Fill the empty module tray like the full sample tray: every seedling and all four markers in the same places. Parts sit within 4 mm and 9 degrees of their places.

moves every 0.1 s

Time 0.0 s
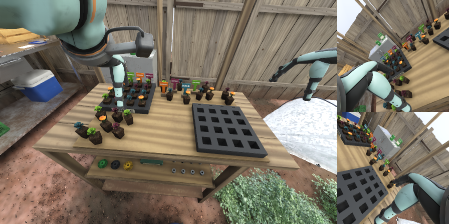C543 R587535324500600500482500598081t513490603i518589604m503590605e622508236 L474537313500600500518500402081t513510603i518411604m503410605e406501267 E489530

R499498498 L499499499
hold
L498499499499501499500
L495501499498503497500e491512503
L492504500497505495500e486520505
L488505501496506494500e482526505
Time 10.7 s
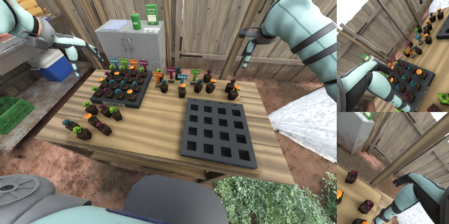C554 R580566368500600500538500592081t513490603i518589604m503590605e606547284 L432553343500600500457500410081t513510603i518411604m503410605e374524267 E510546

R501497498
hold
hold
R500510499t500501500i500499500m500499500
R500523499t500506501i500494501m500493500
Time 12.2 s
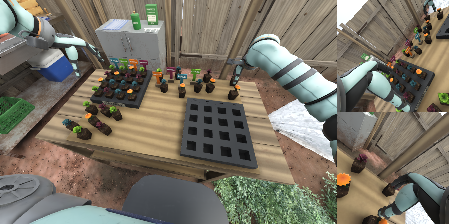C554 R580589368500600500538500592063t513502605i518578606m503578605e607559281 L432553343500600500457500410081t513510603i518411604m503410605e374524267 E510546

hold
hold
R504493503500499500500
R509488510
R516491519500498500500
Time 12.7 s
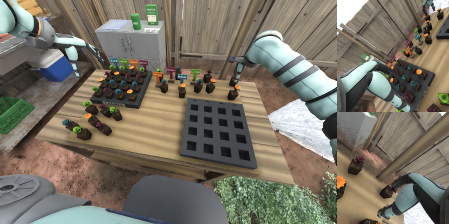C554 R582587370500600500538500593064t513502605i518578606m503578605e606558282 L432553343500600500457500410081t513510603i518411604m503410605e374524267 E510546

R521496525500497500500
R519502522
R515506515501499500500
R508506507
R503502502
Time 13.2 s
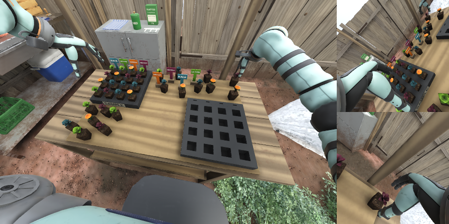C554 R590588380500600499535501594064t513502605i518578605m503578605e600556287 L432553343500600500457500410081t513510603i518411604m503410605e374524267 E510546

R501500499
hold
hold
hold
R500510498500499500500t500504500i500495500m500494500
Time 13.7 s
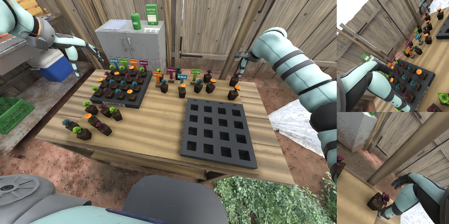C554 R591589381500600500535500594064t513502605i518578605m503578605e600557287 L432553343500600500457500410081t513510603i518411604m503410605e374524267 E510546

R499522497t500509500i500490500m500489500
R499526497500499500500t500510500i500489500m500488500
R500524498t500509500i500489500m500488500
R500515498t500509500i500488500m500490500
R500505498t500509500i500495500m500495500
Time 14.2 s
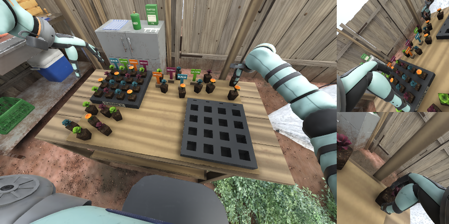C554 R590601380500600500533500594033t513515605i518561606m504560606e600562285 L432553343500600500457500410081t513510603i518411604m503410605e374524267 E510546

R500500498t500502500m500499500
R500496498t500502499i500497499m500498499
R500487499t500505498i500493498m500495498
R499477497t501508498i500492498
R488471487500499500500t501509498i500494499
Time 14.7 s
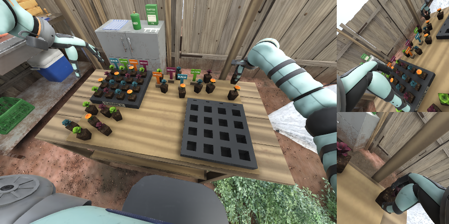C554 R589595379500600500533500594030t513516604i518558605m503559604e601561285 L432553343500600500457500410081t513510603i518411604m503410605e374524267 E510546

R476469476500498500500t501510498i500494499m500496499
R468476467500498500500m500496500e514495491
R463485463500498500500i499493499e512497492
R461491461499497500500
R460494461499497501500
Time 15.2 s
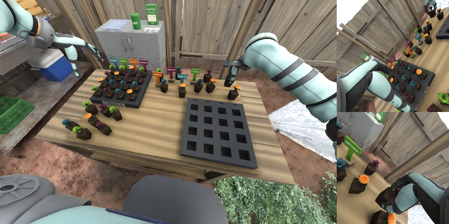C555 R570586361501600500529499596029t513517604i517558605m503558605e608558281 L432553342500600500457500410081t513510603i518411604m503410605e374524267 E510546

R460496461499497501500
R460497461499497500500
R460499461499497500500
R460500461499497501500
R460501461499497501500
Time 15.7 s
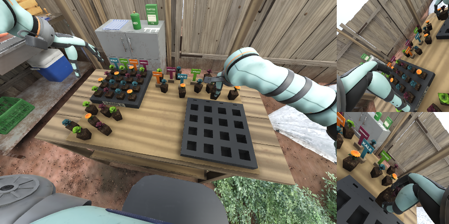C555 R548586341500600501523499597029t513517604i517558605m503558605e607557281 L432553342500600500457500410081t513510603i518411604m503410605e374524267 E510546

R460502460499497501500
R460504460499497500500
R462505462499498500500
R468507468499498501500
R476508476
